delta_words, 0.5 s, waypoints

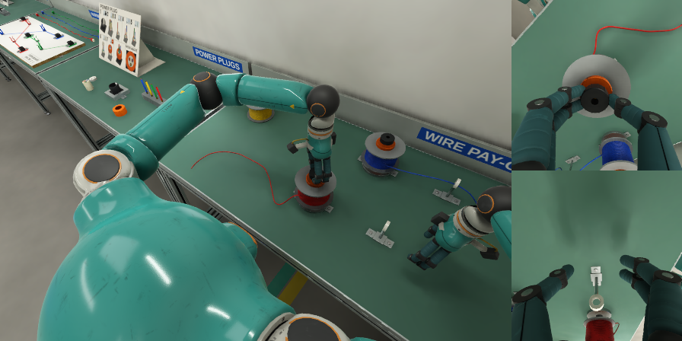R 356 666 297, -17 98 14, -64 0 -77, 66, tips 0 -42 146, 12 41 146, -12 41 147. L 119 605 504, 1 100 -2, -19 3 98, 29, tips 0 22 144, 12 -24 146, -12 -24 146. Base. Camera 744, -7 76 65, 100 9 0

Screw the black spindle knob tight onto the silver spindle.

R right 0 open 1t500500500i500501500m500501500 L left 1 near 1 cw 61 tipleft 1 close 15t500468484i500527489m500525490 B500500500
